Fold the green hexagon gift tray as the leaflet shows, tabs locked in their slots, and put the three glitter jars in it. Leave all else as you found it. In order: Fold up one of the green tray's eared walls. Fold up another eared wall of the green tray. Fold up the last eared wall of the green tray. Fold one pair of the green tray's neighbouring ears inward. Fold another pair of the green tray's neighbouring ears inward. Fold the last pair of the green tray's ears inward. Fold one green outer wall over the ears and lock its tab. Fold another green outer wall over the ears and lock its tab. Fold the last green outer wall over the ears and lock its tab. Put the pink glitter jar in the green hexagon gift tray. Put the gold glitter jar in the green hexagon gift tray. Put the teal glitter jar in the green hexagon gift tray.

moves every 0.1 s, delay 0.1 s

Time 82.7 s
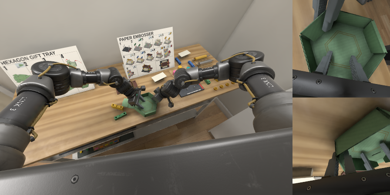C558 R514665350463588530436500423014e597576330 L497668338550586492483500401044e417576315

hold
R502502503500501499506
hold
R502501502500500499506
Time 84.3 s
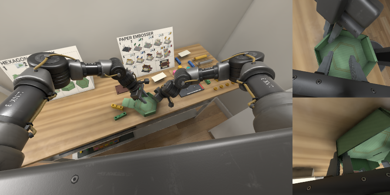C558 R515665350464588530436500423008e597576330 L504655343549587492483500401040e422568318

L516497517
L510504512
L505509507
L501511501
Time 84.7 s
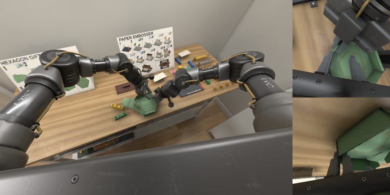C558 R515665351463588530436500423007e597576330 L509656348549587492483500401040e430569319

R500502500500500499506 L499510500
L499509499
L498511499
L498511499
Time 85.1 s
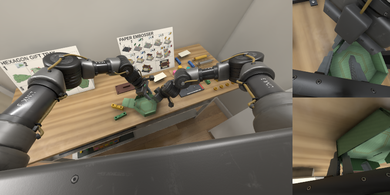C558 R515665351464588531436500423007e597576330 L509658349550586493483501401040e430570319

hold
hold
hold
hold
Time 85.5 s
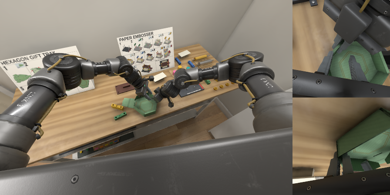C558 R515666351464588531436501423008e597576330 L509658349550586493483502401040e430571319

hold
hold
hold
hold
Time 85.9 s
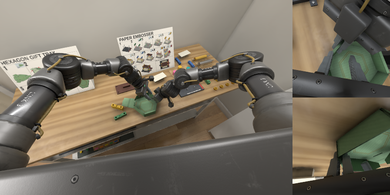C558 R515666351464588531436501424008e597576330 L509658349550586493483502401040e430571319

R500501500499500500510
R500501500499500500509
hold
R499501500
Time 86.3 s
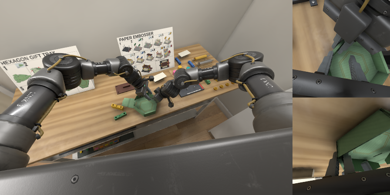C558 R515666351464588530436500424017e597576330 L509658349550586493483502401040e430571319

hold
hold
R500501501500500500503 L499507499e505499500
L499498499
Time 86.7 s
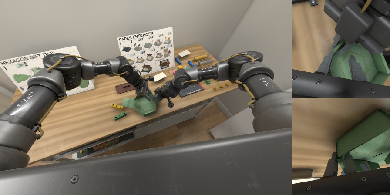C558 R515666351464588530436500424017e597576330 L509658349550586493483502401040e430570319

R502498500 L498490498498500501504
R507483495e509486501 L489488491
R511469490500498500524e515476501 L477492480
R507473490500493498500e509478502 L470495473
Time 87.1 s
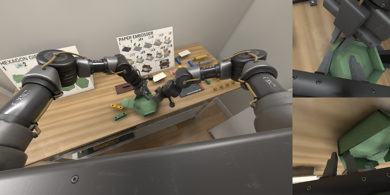C558 R517660348464588530436500423034e600571329 L504655344549587492483500401044e423567317

R498487494499488496500e497484505 L470496475499499501496
R494497499498484495500 L475498486496494503500
R494499501498483495500 L480500498494488506500
R494499499498483496500 L484500503493485507496
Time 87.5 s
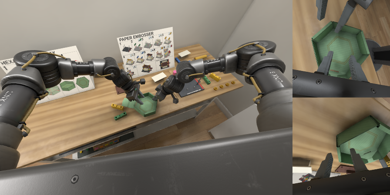C558 R517656347464591521453502412044e598566332 L494654338546588493492496400040e413566316

R494498498499483497500 L485498503493484507500
R494497497499483497500 L483498502493483507496
R494497497498484497500 L482499502493483508500
R494498498498483498500 L482499503494484508496
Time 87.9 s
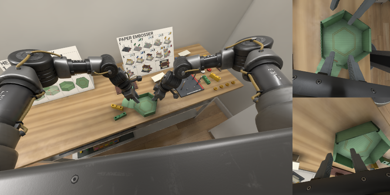C558 R514655346464593510476502403044e594563334 L487653339539592494517486402033e411565316

R494499499498483499500 L484499504494484507500e498493500
R495499498498483499500 L484500503495483507496
R495499497499483499500e489493504 L484500503495483507500
R495499497499483499500e488492504 L483500502496483507496
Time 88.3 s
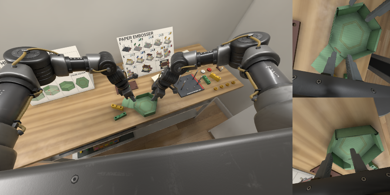C558 R511655345465594500500500400044e589561335 L480653340531595495541482411025e410563316

R493499497499483500500e487494504 L482500503496482507500
R494500498498483501500 L482501502496482507496
R495501497498483501500 L483502503496483507500
R495500497498483502500 L484502503497483507496
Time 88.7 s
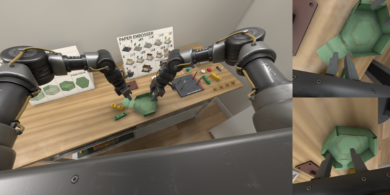C558 R509654344466593489524497403044e585559337 L473653342523597496563482425017e409562316

R495500497498483502500 L484502503498482507500
R495501497499484503500 L483502502498482507497
R495501496499483503500 L482502502498482507500
R495501496498483503500 L483503503499482506497
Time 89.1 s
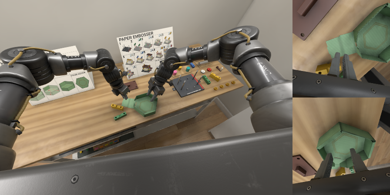C558 R507655343466592479547497412044e580559338 L466654343514599497582487444009e409563315

R495501497498484504500 L484503503499482506500
R495502496498484504500 L483503503499482506497e501497501
R496502495498484505500 L483503503500482507500e502498501
R496501496498484505500 L483503503500482507500
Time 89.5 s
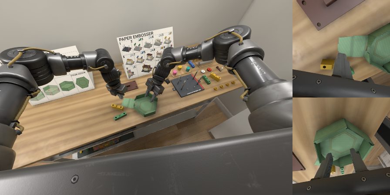C558 R505655341467589468566498425044e575559338 L459655344505600499594495467000e408562315

R496502496498485505500 L484503502500483506500
R497501497499490504500 L490502502501489503500
hold
hold
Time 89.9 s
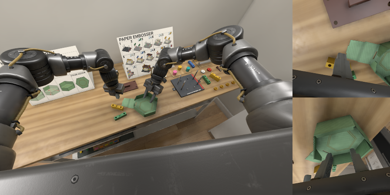C558 R504656340468586462577501436044e572559338 L455656345500600500599500483000e408564315

R501500500
hold
hold
hold
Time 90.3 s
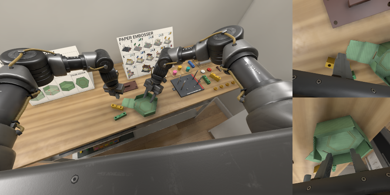C558 R504656340467586462577501436044e571559338 L455656345500600500599500483000e408564315

L500499500
hold
hold
hold
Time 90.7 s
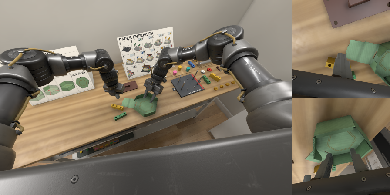C558 R504656340467587462577500436044e571559338 L455656345500600500599500483000e408563315

R500518501
R500533501e488520498 L500504500
R500533500 L501520501
R499519501 L502536501
R500513501 L502536500
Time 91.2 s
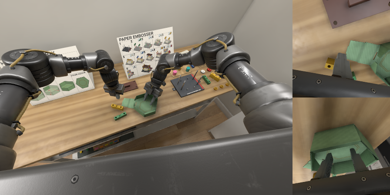C558 R504666341467586462577500436044e568566337 L456661345501600500599500483000e410569315

R500510500 L502523500500500501500
R500507499 L503511500
L503506499
L504503500
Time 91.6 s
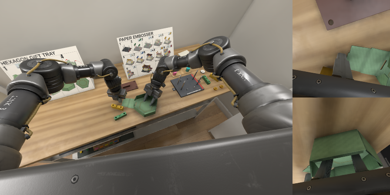C558 R504668342467586462577501436044e566568338 L456670345500600500599500483000e413573315

L507502500
L507499500
L507496500
L507490500
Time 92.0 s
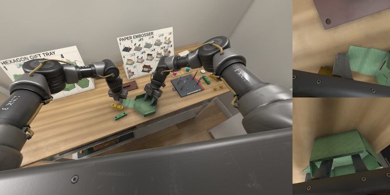C558 R504668342467586462577500436044e567567338 L458670345499600500599501483000e414573315

L509485499499501498500e498487502
L513483499499501492500
L515485498498500487500
L517489498497500485500
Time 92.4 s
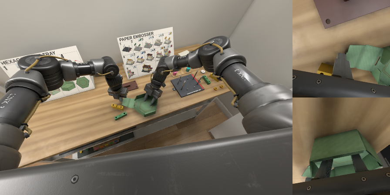C558 R504668342468586462577500436044e567567338 L459664345504600500598496483000e410569315

L518495498497500485500
L517506498498500490500
L515514498
L510515498
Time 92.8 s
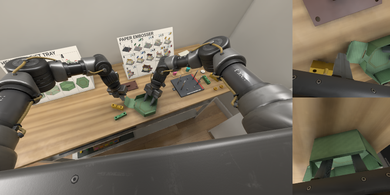C558 R504668342468587462577500436044e567567338 L466663344520598497597480483000e407572314

L505507499499500499500
L505494500499500497500
L510485499499500496500
L516482498499500495500
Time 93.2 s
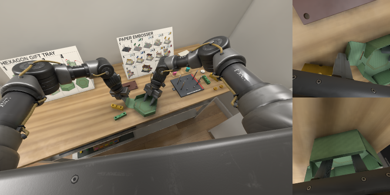C558 R504668341467586461577500436044e567567338 L468664343522597496596478483000e407572313

L519484497499500495514
L517490498499500495500
L514496498499500495530
L510501499
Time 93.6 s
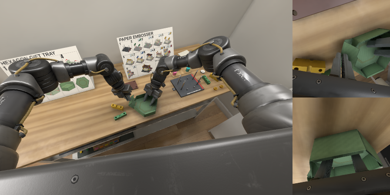C558 R504668341467586462577500436044e566567338 L475658342529596495594471484019e407572314

L508504499
hold
hold
hold
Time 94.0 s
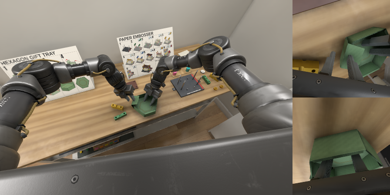C558 R504668341467586462577500436044e566567338 L478658342530595495594469484030e408573314

L507503498504499499514
L515504496509498499511
L519504495510497498500e499507498
L519504496510497499500
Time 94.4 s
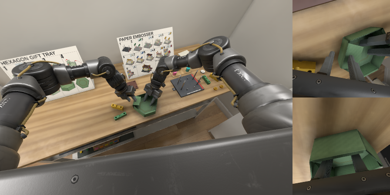C558 R504668341467586462577500436044e567567338 L481659340532595503594469483041e407575313

L512505498512497501500
L506507498514496504497
L500508499515496506500
L498507500516497508496
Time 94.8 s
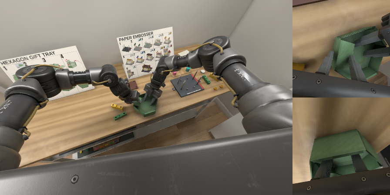C558 R504668341467586462577500436044e567567338 L486661339528594521595475483038e408578312

L496506500516498509500
L497506500514498510496
L497505500511499511500
L497505501508500511496
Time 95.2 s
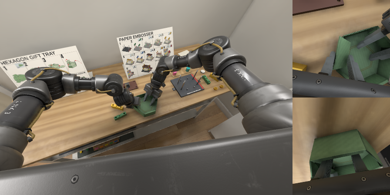C558 R504668342467586462577500436044e567567338 L485663338516590541598491482030e415580314

L496505502504500507500
L496505502502499503496
L496504502
L497503502500500500496
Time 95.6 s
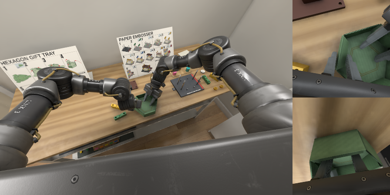C558 R504668341467586462577500436044e566567338 L483664339508588547598500483023e419581314

L498503502
L497503502499500500496
hold
L498502501500500501496
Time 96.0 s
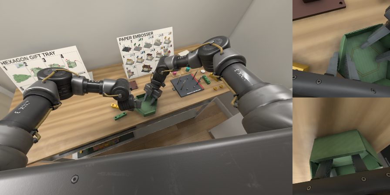C558 R504668342467586462577501436044e566567338 L483665339509588546598499482016e418581314

hold
L498502501500500501496
hold
hold
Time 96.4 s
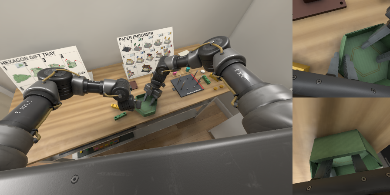C558 R504668341467586462577500436044e566567338 L483665339508588547598500482012e419582314

L499501501499500500497
hold
R501506499500501499497 L499501501500500500497
R501502499 Le502497501
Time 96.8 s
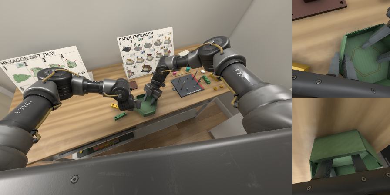C558 R504668341467586462577500436044e567567338 L483665339508588546598500482011e418582314

R502496498
R502483498 L500502501
R498472500 L500503500499500500497
R488473500 L500503500
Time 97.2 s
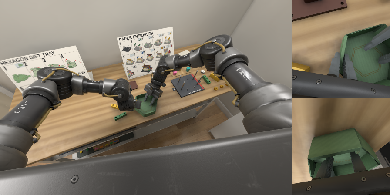C558 R504664340468587462576500435041e569563338 L483665338508588546598500482009e419581313

R479481499 L500503500500500500500
R473484498
R473487500
R475493501
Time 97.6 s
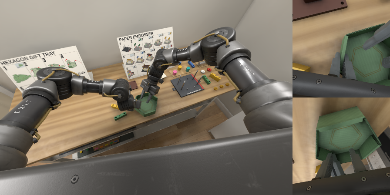C558 R496656340468587462576500435041e563560339 L483665339509588546598500482008e419581314

R479500503
R487506503
R494509502
R499510500
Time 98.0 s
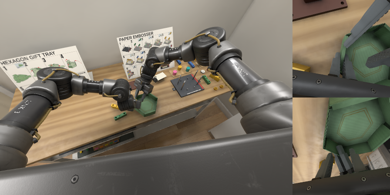C558 R489656341468587462576500435041e557561338 L483665339508588546598500482007e419581314

R501510500 L501502500
R502510500
R502511500
R502511500
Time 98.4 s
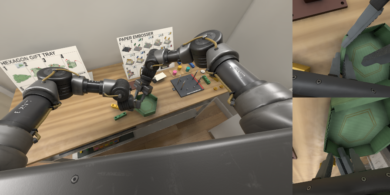C558 R488658342467586462576501435040e557563338 L483666339508588547598500483008e419581314

hold
hold
hold
L501501500499501500509
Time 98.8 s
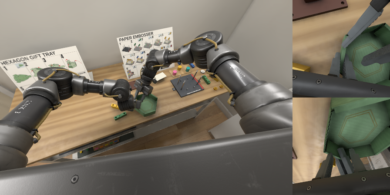C558 R488658342466586462576502435040e557563338 L483666339508588547598500483008e419581314

hold
hold
hold
hold
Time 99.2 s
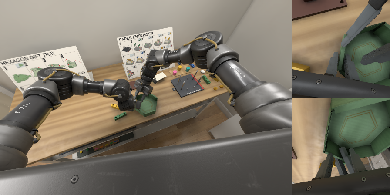C558 R488658342466586462576502435040e557563338 L483666339508588546598500482017e419581314

hold
R502506500 L500501501500500500503
R501497500
R504490500499500498503 L499497499
R517489500e515485502 L498481491
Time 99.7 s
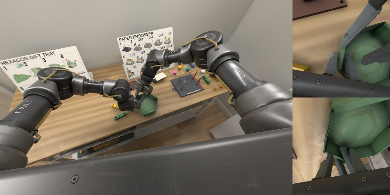C558 R489657341467586462576501435041e558562338 L483666338508588546598500482020e419581314

R531492498 L498467486499500500500
R539495498 L503466496495500501500
R540494500501500499500 L508473512491499502500
R538486506505500496500 L511480523489499502500
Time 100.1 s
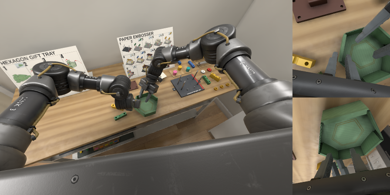C558 R501654341467587462576500435044e570557339 L483655336508590542598500482020e421572317

R536477512508500492500 L511484527489500502500
R538477514510500490500 L510486528489500502500e519479507
R543483513511500490500 L511487527489500502500e525475507
R548489512511500490500 L512488527489500502500e530475506
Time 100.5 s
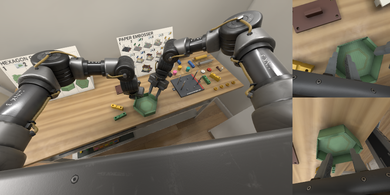C558 R517646345477593473576500435044e581545338 L487648347505596527598500482020e429563319

R550493511511500490500 L512488524489500502500e531479504
R551496509511500490500e528490493 L504490508489500502500e521486503
R550496507511500491500 L496491491489500502500e508488501
R549497504511500490500 L489494477489500502500e499486501
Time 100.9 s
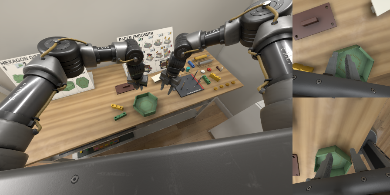C558 R537643349490599488576500435044e592539334 L490643353502599511598500482020e437556320

R544497501510500491500e524495491 L488497474490500502500e497488500
R528499500506500494500e517501494 L491499482494500501500e495494500
R511501500 Le498499501
R501501501
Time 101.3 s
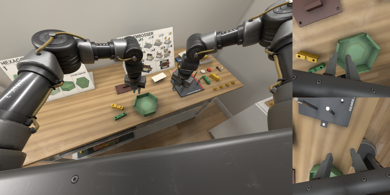C558 R552642351499600500576500435044e599538333 L487642346500600500598500482020e435553321

hold
hold
hold
hold
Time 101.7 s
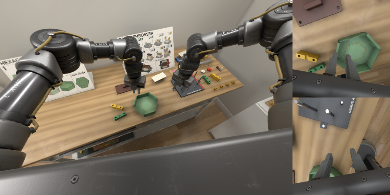C558 R552642350500600500576500435044e599538332 L487642345500600500598500482020e436553321

R501499499 L501500498
hold
R500500499
L499500500
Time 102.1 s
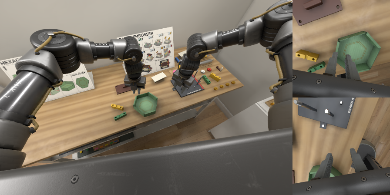C558 R552642350500600499576500435044e599538332 L487642345500600500598500482020e435553321

hold
hold
B505500506
B518500521
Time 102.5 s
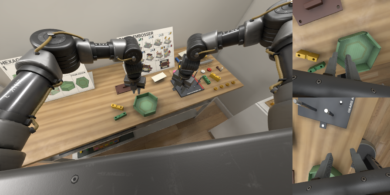C558 R552642350500600500576500435044e599538333 L487642345500600500598500482020e435553321

R498500502 B532501539
R496502505500499499500 L496503505 B542502552
B543502552
R497501503 B536501541
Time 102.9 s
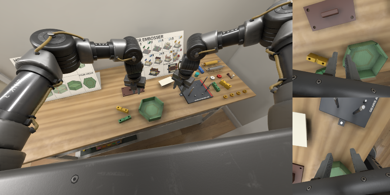C558 R552642350500600500576500435044e596538337 L486642345500600500598500482020e432553322

L501498496500500500500 B520501523
R504496491 L505495491
R506496486
hold
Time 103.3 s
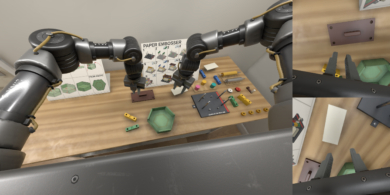C559 R553643345501600499576499435044e602537323 L488643340500600499598499482020e436553312

hold
hold
hold
hold
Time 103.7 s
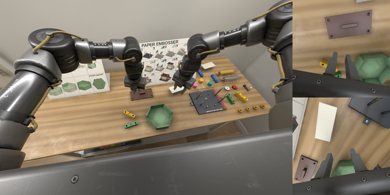C557 R552640351500600502577501436044e599538336 L487641346500600502598500482020e435553325

hold
hold
hold
R515491506501493500514 L485484493501500500520e486482500
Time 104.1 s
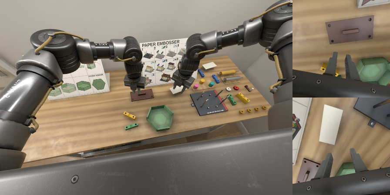C558 R552643349500600499576499435044e599538330 L487643344500600499598500482020e435553319

R529489524501485500500e521499491 L469476498e473467499
R540494534500482500500e526503489 L456479502e461465496
R543501533499481500500 L453487499e456477493
R545504529500481500500e518509492 L451491495
